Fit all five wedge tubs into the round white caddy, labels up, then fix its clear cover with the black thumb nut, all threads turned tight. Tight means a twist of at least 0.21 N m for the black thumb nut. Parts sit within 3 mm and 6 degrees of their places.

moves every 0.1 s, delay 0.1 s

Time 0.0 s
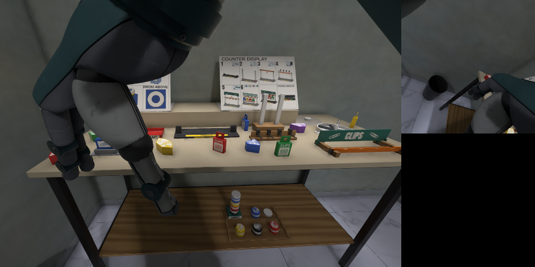C525 R478526279500600499408500540096t515488623i521606624m504606625e558543249 E502525

hold
R500499500
R500497500e500497500
R500493500e501493500
R500490500e501489500
R500487500e501487500
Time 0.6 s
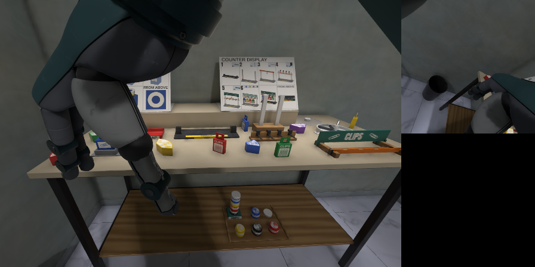C525 R478526279500600499408500540096t515488623i521606624m504606625e558543250 E502525

R500484500e501484500
R500481500e500481500
R500478500e499479500
R500475500e497478501
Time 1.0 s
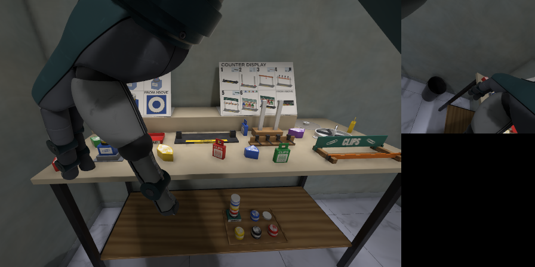C525 R477526279500600499408500540096t515488623i521606624m504606625e558543250 E502525

R500474500e496478502
R500476500e497479501
R500479500e500480500
R501480500e501479500
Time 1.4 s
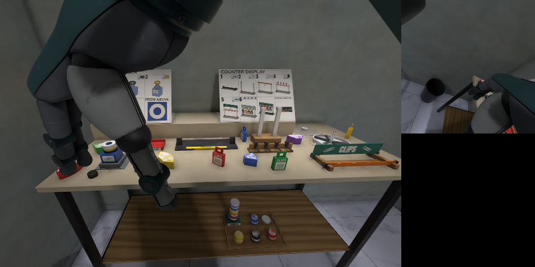C525 R477524279500600499408500540096t515488623i521606624m504606625e556542250 E502525

R501480500e501479500
R500479500e500479500
R500479500e500479500
R500480500e501479500
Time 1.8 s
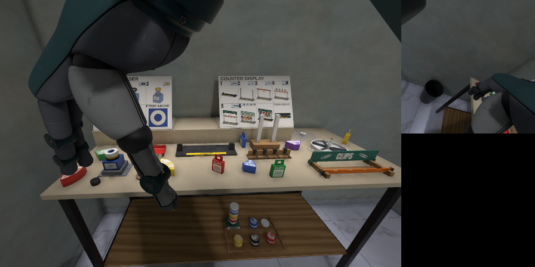C525 R478524279500600499408500540096t515488623i521606624m504606625e556542250 E502525

R500479500e500479500
R500478500e499479500
R500479500e500479500
R500480500e501479500
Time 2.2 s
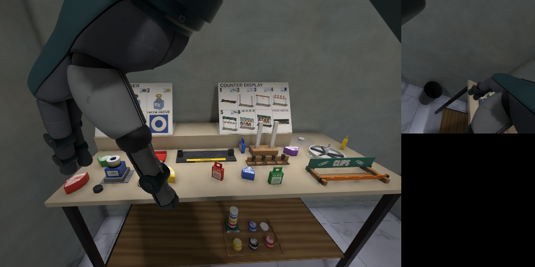C525 R478524279500600499408500540096t515488623i521606624m504606625e556542250 E502525

R500479500e500479500
R500479500e500479500
R500479500e500479500
R500480500e501479500
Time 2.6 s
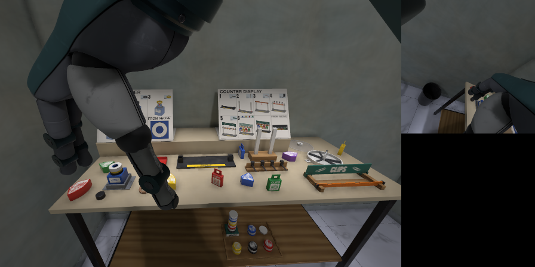C525 R477524279500600499408500540096t515488623i521606624m504606625e556542250 E502525

R500478500e500479500
R501478500e500479500
R500480500e501480500
R500481500e501480499
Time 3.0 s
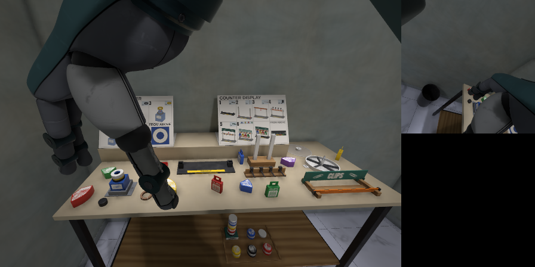C525 R478524279500600499408500540096t515488623i521606624m504606625e556542250 E502525

R500479500e500479500
R500479500e500479500
R500479500e500479500
R500478500e499479500
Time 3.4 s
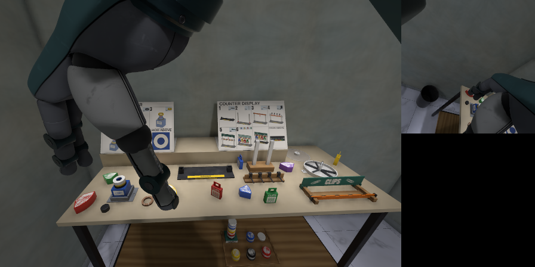C525 R477524279500600499408500540096t515488623i521606624m504606625e556542250 E502525

R500479500e500479500
R500480500e501479500
R501480500e501479499
R501478500e500479500
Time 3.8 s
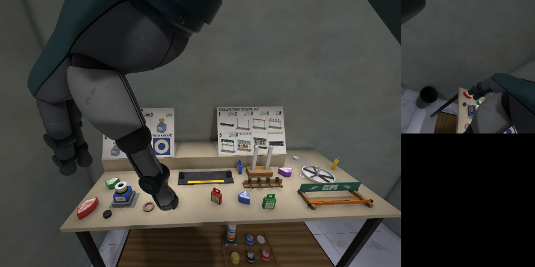C525 R477524279500600499408500540096t515488623i521606624m504606625e556542250 E502525

R500479500e500479500
R500479500e500479500
R500479500e500479500
R500479500e500479500
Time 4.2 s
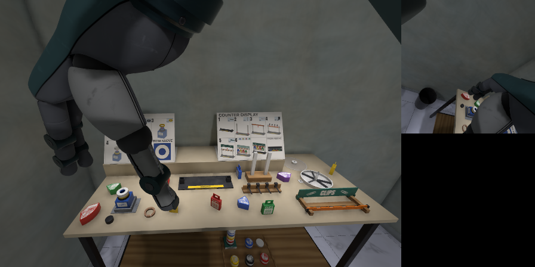C525 R478524279500600499408500540096t515488623i521606624m504606625e556542250 E502525

R500479500e500479500
R500479500e500479500
R500480500e501479500
R500482500e503479499
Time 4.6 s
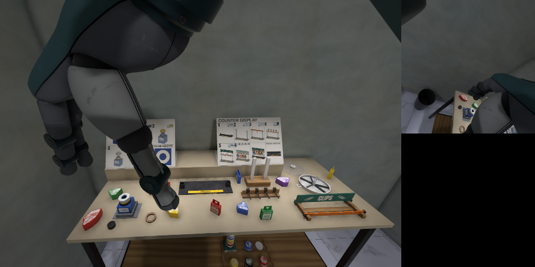C525 R478524279500600499408500540096t515488623i521606624m504606625e556542250 E502525

R500485500e506480498
R500488500e504485498
R500491500e501490500
R500494500e499495500
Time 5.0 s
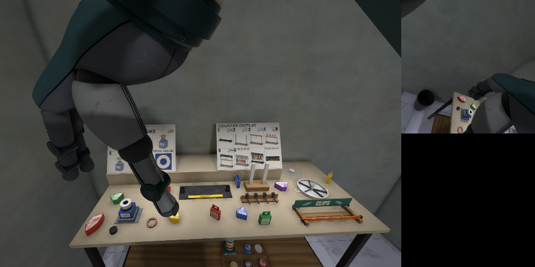C525 R477526279500600499408500540096t515488623i521606624m504606625e558543249 E502525

hold
hold
hold
E500510
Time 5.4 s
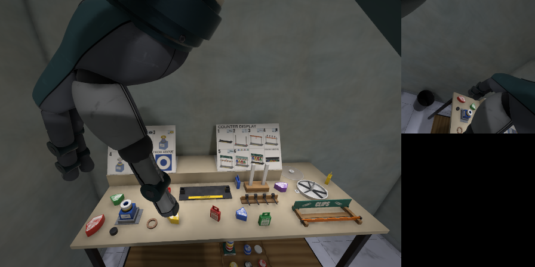C525 R477526279500600499408500540096t515488623i521606624m504606625e558543249 E502525

E500535
E500569
E500598
E500613
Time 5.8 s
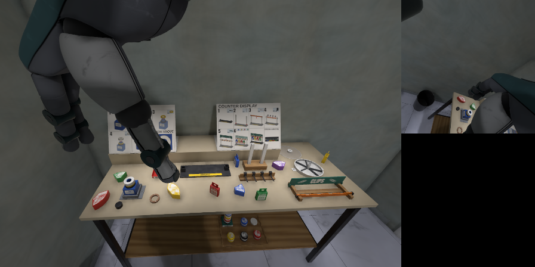C535 R477522280500600499408500540096t515488623i521606624m504606625e558539250 E502535

E500607
E500583
hold
hold
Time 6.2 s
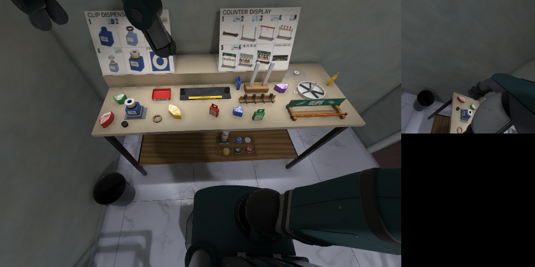C559 R477514285500600499408500540096t515488623i521606624m504606625e558531255 E502559

hold
hold
hold
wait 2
R500498500
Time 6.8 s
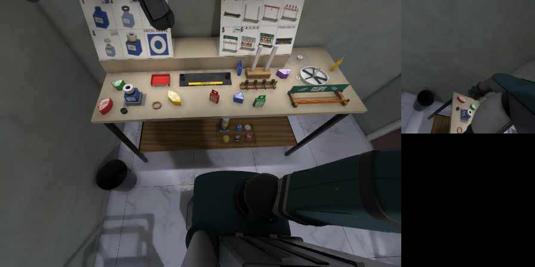C562 R477514286500600499408500540096t515488623i521606624m504606625e558530256 E502562

R500494500e500494500
R500488500e501487500
R501482500e501481500
R501476500e498479501
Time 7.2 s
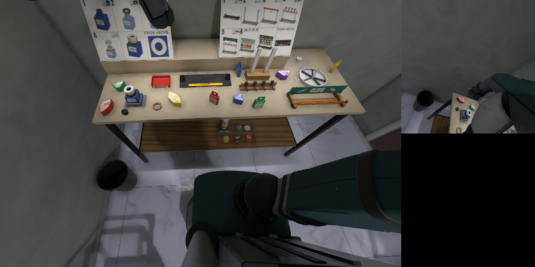C562 R477513286500600499408500540096t515488623i521606624m504606625e558531256 E502562

R500473500e495478502
R499476500e497478501
R500478500e499479500
R501479500e500479500
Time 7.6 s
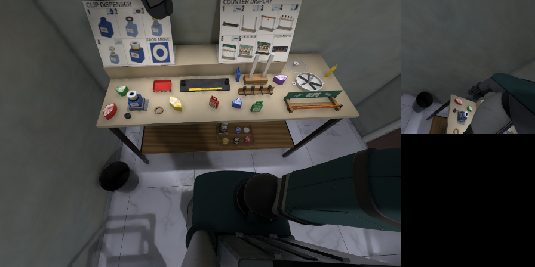C562 R477512286500600499408500540096t515488623i521606624m504606625e556531257 E502562

R500480500e500480500
R500480500e500480500
R500481500e501480500
R500480500e500480500
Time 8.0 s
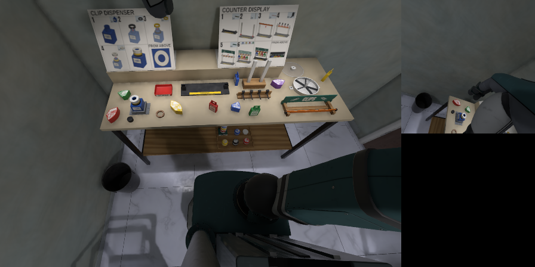C562 R478512286500600499408500540096t515488623i521606624m504606625e556531257 E502562

R500480500e500480500
R500481500e501480500
R500484500e505481498
R501490500e506485497
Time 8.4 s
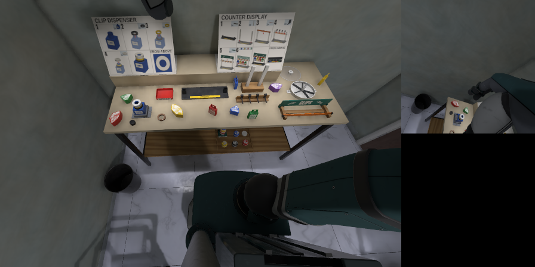C562 R477512286500600499408500540096t515488623i521606624m504606625e556531257 E502562

hold
hold
hold
hold
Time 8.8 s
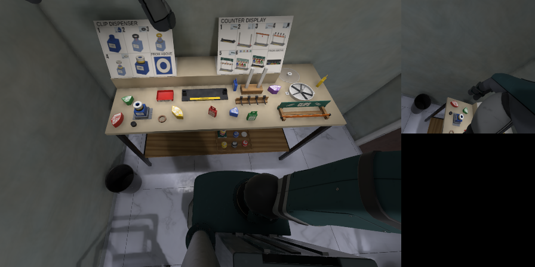C562 R478514286500600499408500540096t515488623i521606624m504606625e558530256 E502562

hold
B500500503
B500500515
B500500532
R499500499 B500500548
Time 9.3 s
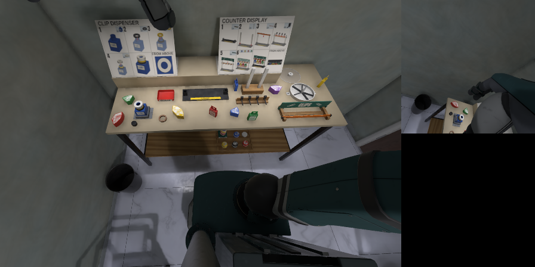C562 R478514286500600499408500540096t515488623i521606624m504606625e558530256 E502562

B500500559
B500500566
B500500568
B500500564
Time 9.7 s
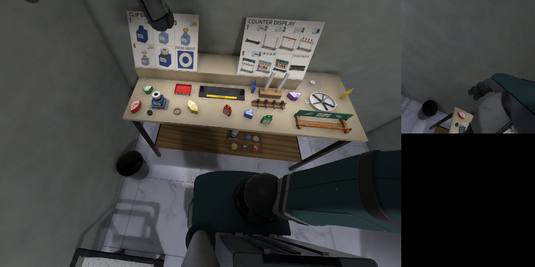C562 R477514286500600499408500540096t515488623i521606624m504606625e558530256 E502562

B500500554
B500500541
B500500524
B502500510
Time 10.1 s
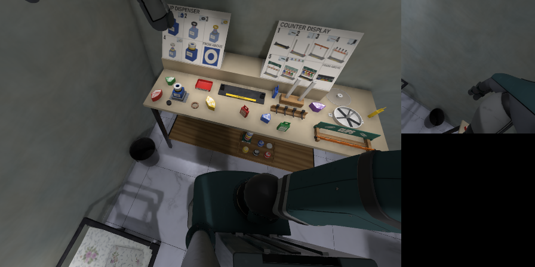C562 R477514286500600499408500540096t515488623i521606624m504606625e558530256 E502562

R501500501 B510500510
B523500521
R500500503 B537501534
B548502545
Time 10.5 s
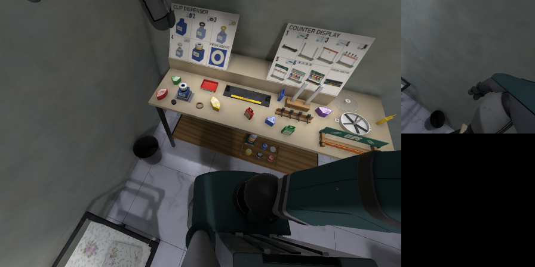C562 R478514286500600500408500540096t515488623i521606624m504606625e558530257 E502562

B556503553
B561503556
B562503557
B560503556
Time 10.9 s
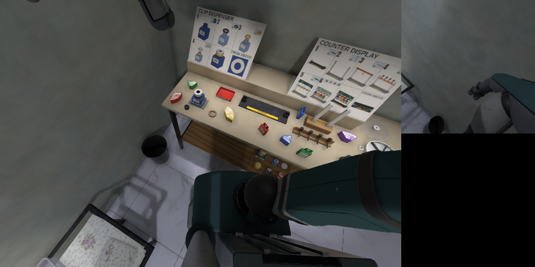C562 R477514286500600499408500540096t515488623i521606624m504606625e558530256 E502562

B555503551
B547502543
B535501532
B522501520
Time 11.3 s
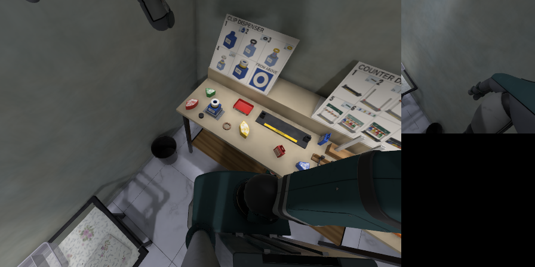C562 R477514286500600499408500540096t515488623i521606624m504606625e558530255 E502562

hold
hold
hold
hold
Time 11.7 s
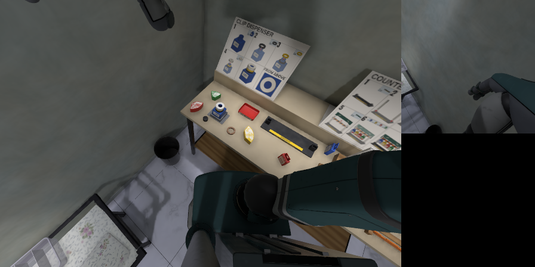C562 R477514286500600499408500540096t515488623i521606624m504606625e558530256 E502562

hold
hold
hold
hold
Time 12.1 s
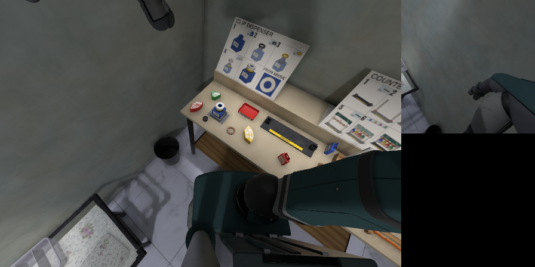C562 R477514286500600499408500540096t515488623i521606624m504606625e558530256 E502562

hold
Rm500498500
Ri498500500m500481499
Ri496500500m500456485
Ri495500500m501444462
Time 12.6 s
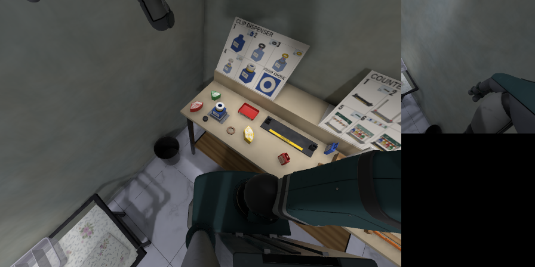C562 R477514286500600499408500540096t515488623i520606624m504595625e558530256 E502562

Rm502458456
Ri498500500m502481468
hold
Rm501498493
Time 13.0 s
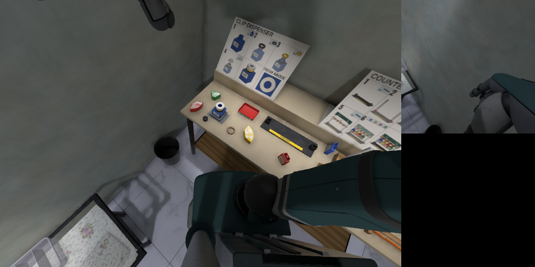C562 R477514286500600499408500540071t515488623i516604624m506544580e558530256 E502562

Rt500501500i499499500m500500495
R501503503497503496500t500511501i499489501
R502509508493508490500t500514501
R504522520490514486500t500515501i500485501
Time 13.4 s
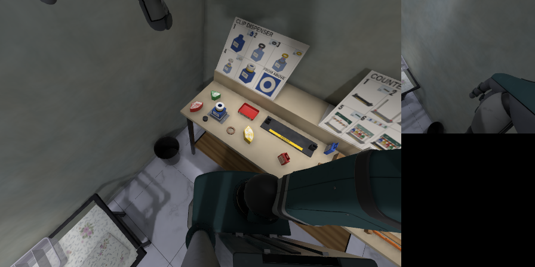C562 R478515286504600496410505543062t515494624i515598625m506544575e556530256 E502562

R509536532488520485500t500506501i500496501
R515544539489524487500t500511501i501488501m500500499
R518547541490523489500t500505500i500496500m500499500
R518547542492522492500t500501499i500499499m500499500
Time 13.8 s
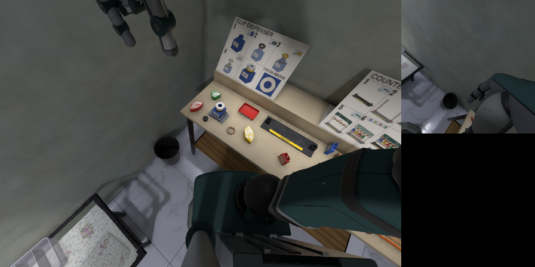C562 R482530298519595475430531564043t515507625i515586626m506544574e552529256 E502562

R519547543494521494500i500502499m500500501
R520547543495520495500t500512499i501487499m500500498
R521547543495519496500t500502500i500497500m500501500
R521547542496518498500i500501500
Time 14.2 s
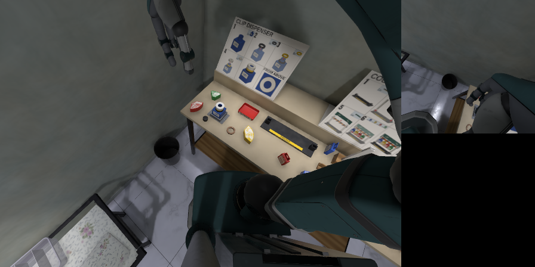C562 R489550314517590460455544578034t515512624i516580625m506543574e550529254 E502562

R521547541497518498500t500495500m500500501
R521547541498517499500
R521547541499516500500
R520547540499515500500t500499500
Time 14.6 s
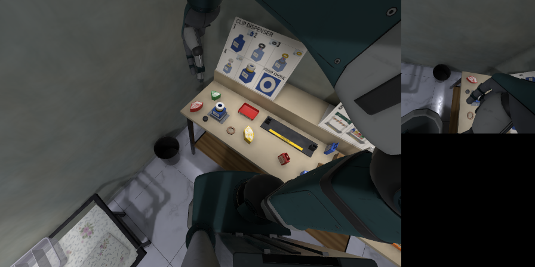C562 R496570331508587451478549584040t515509624i515585625m506544574e546529256 E502562

R520547539500514500500
R520547539501513501500
R520547538501513501500
R520547538502512501500
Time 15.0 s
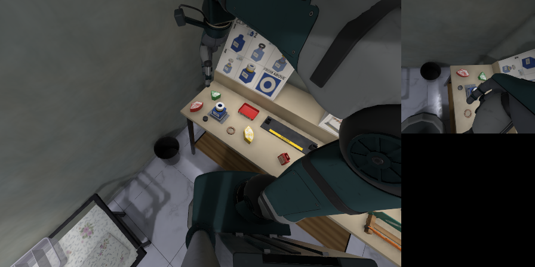C562 R503590347498586449496550586041t515508624i515585625m506543574e542528264 E502562

R520548538503512501500
R519547538504511502500
R519547537504511502500
R519547537505511502500
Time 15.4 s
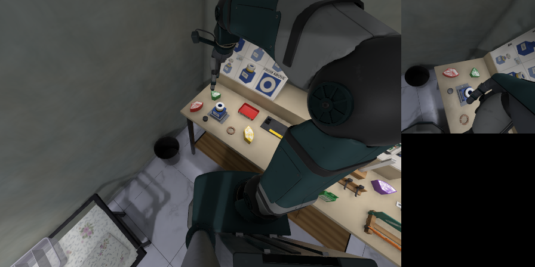C562 R510610363488587453510548587041t515508624i515585625m506543574e539530276 E502562

R519547537506511502500
R519546537508510502500
R519546536509510502500
R519546536510510503500
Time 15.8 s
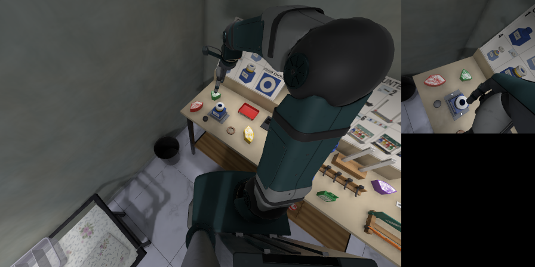C562 R518630379479590463523542588041t515508624i515585625m506543574e538533291 E502562

R519547536512510503500
R519547535516511504500
R519546534520511505500
R516537526520510505500
